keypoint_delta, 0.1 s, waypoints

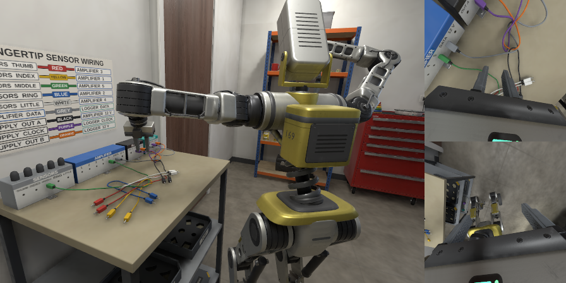R 419 36 987, 0 100 0, 98 0 19, 110. L -287 281 865, -2 95 30, 100 0 5, 30. Base. Camera 388, 1 27 96, 100 -4 0

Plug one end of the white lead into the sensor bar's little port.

R500500500 L514501495522500482526500513 B500500500
